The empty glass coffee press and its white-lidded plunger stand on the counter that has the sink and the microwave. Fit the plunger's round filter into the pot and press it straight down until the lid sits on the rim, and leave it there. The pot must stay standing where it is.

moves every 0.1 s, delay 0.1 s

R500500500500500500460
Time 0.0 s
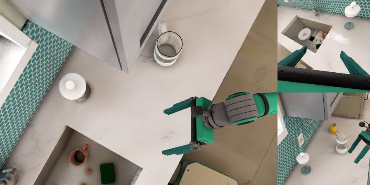C584 R523751243437574477507535593128e649752263

R499500501500500500460
R497500501500501500463
R491500504501502500500
R483500507503504499500
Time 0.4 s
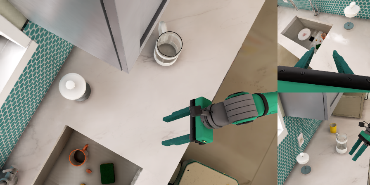C584 R522751244437574477508535593070e648752264

R473500511504506499500
R465499515505508499500
R459498517506509499500
R456496518507510499500e461478512
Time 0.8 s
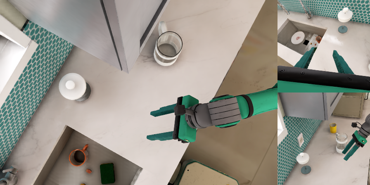C584 R509750249436576488517529594070e640745268

R455496519507510499500
R455496519507511499500
R455497519508511499500
R455498519508510499500
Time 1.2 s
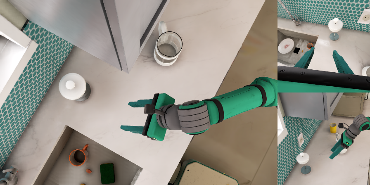C584 R490749257438578506532519593070e622735273

R455500520507511499500
R456501521507511499500
R458503521508510499500e456489496
R461506522507510499500
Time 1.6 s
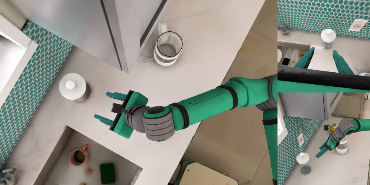C584 R470749266442578523546508588070e603725273

R467507520506509500500
R475507516505507500500
R484505510504504500500
R491503506502502500500
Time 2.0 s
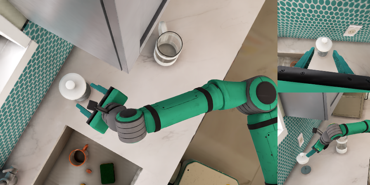C584 R457752274446577535556501583070e587723271

hold
R498501500
R499500499501500500500
R498500498
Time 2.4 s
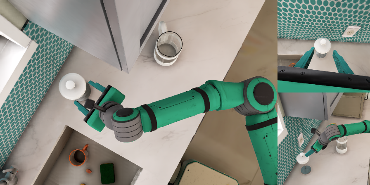C584 R456753275447576537557500582070e585723270

R499500497500500500500
R500502502
R498503505
R491509507
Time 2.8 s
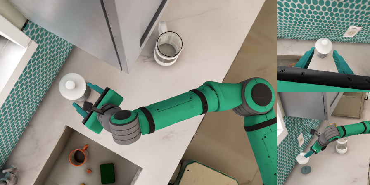C584 R455753274447576537557500582070e584723270

R483515510
R478518512
R476518513
R479516513
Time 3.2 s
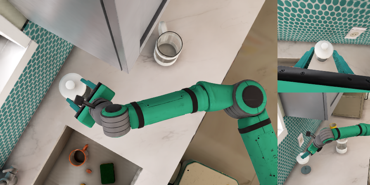C584 R447760279447577537557500582070e579725268

R482513512500500501480
R488508508
R494504504
R498500501
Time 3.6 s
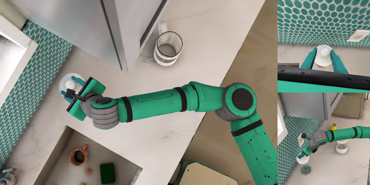C584 R440765284447576537557500582050e573728266

hold
R500499500500500500460
R500500500500500500460
R500500500500500500470
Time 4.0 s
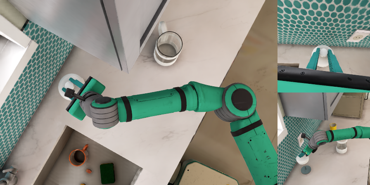C584 R440765284447576537557500582030e573728266

hold
hold
R500500500
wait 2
R500497500
R501492499
R505481497
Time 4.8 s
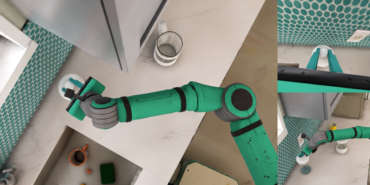C584 R440765284447576537557500582030e573728266

R510471494
R518462489
R525458484
R532460482501501500500
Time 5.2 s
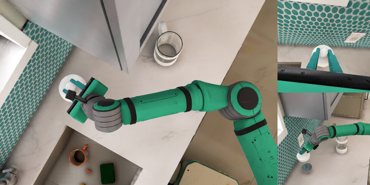C584 R444753281447576537557500582030e576722267

R536464482
R540467484500501500500
R544470487499502500500e530487506
R547472493e533489506
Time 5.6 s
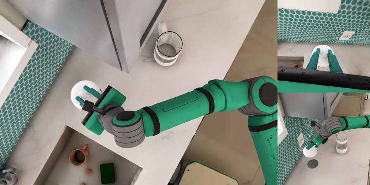C584 R460737273447576538558500581030e587713270

R548475499500501499500e537490505
R549478508500502499500
R549481515500502500500
R547484523500502500500
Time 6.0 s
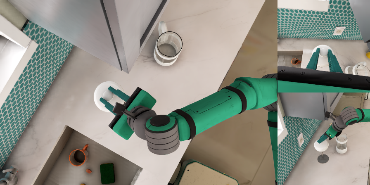C584 R480726272448576539560500580030e602709272

R545488530
R542491535500502500500
R540492538e537509498
R536495541500502500500e532510497
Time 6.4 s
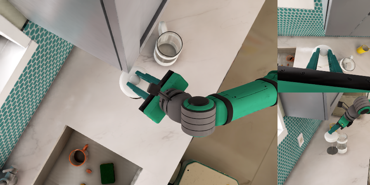C584 R500721285449576540562500578030e622709273

R534497543e529509497
R532498544e525508496
R530499545500501500500e522508496
R526501542e517507497
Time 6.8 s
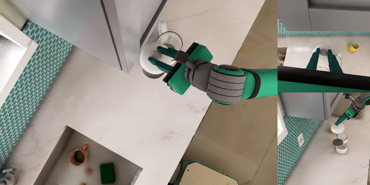C584 R515719303450576541564500577030e635713271

R522502538501501500500e513506497
R517502529e509505498
R512501521
R506500512
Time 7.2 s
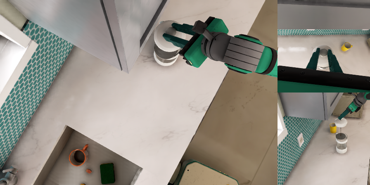C584 R525720319451576542564500577030e641716270

R503500506
R501500502
hold
hold
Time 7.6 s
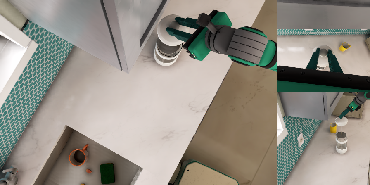C584 R527721323451576542564500576030e642717270

R501499499
R502499498
R503500498
R503501498
R502502499
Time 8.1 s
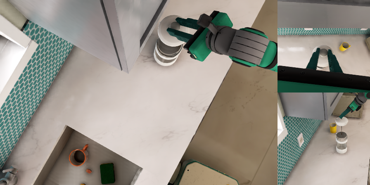C584 R528721322451576542564500576030e642717270

R500503499
R500503500
R500504500
R500506500
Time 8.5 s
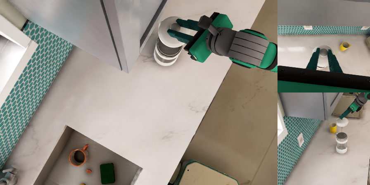C584 R528722322451576542564500576030e643718269

R500507500
R500507500
R500507500
hold
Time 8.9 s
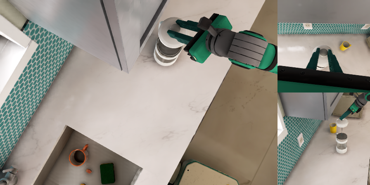C584 R528724322450576542564500576030e644719269

hold
hold
R500505500
R500509500
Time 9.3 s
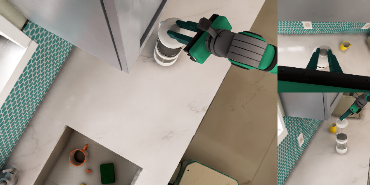C584 R528725322450576542564500576030e644720269

R500518500
R500526500
R500530500
R500532500
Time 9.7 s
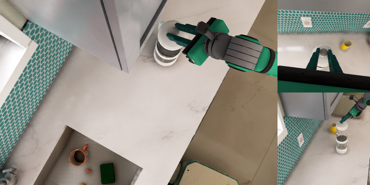C584 R528733322450576542565500576030e645724269

R500534500e502524498
R500534500
R499532500
R500529500
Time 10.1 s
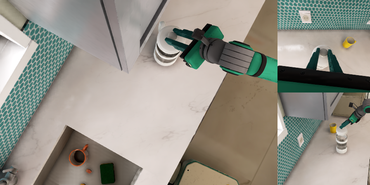C584 R528746322450576542565500576030e647733268

R500526500
R500521500
R500518500
R500516500
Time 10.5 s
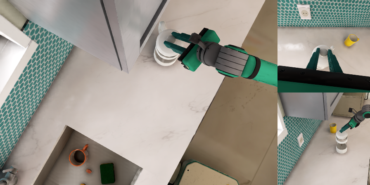C584 R528755322450576542565500576030e648740266

R500517500
R500521499
R499522498
R498514499498500499500
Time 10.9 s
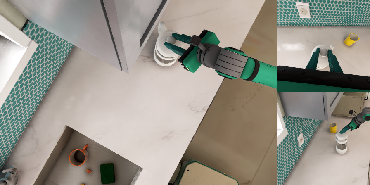C584 R528760322450575543565499576031e650743265

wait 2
R499507500
R499508500
R499510500
hold
R500511500
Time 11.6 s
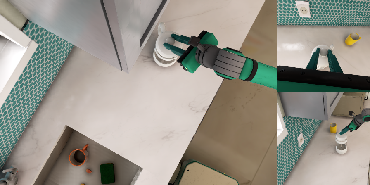C584 R528760322450575543565500576030e649744265

hold
hold
R500506499
R499503499498500498530
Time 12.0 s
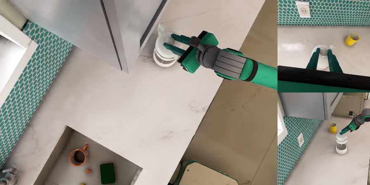C584 R528760322449575543565500576030e650744265

R499502500
hold
hold
R501499499
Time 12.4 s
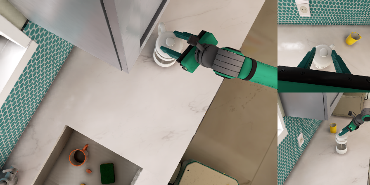C584 R528761322451576542565500576060e649744265

R502496498
R505492496
R513485489
R522479482
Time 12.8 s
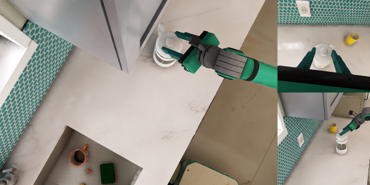C584 R530758321451576542565500576060e650743265

R527479478
R526483478
R519490484e515500493
R510495491
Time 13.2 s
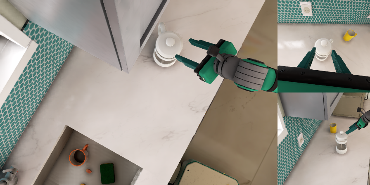C584 R541750311451576543565499576060e659739262

R504499496
hold
hold
hold
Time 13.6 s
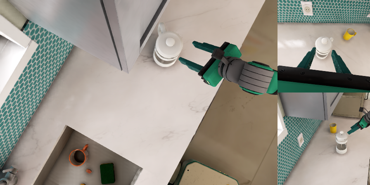C584 R542750310451576542565500576060e661740261

hold
hold
hold
hold
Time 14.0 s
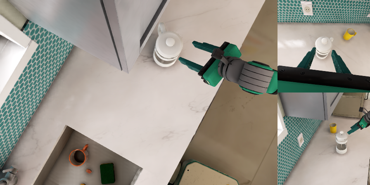C584 R542750310451576542565500576060e661740261

hold
hold
hold
hold
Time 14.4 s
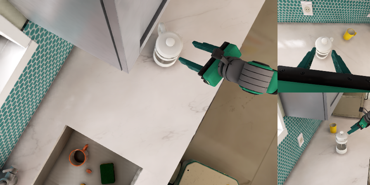C584 R542750310451576542565500576060e661740261

done
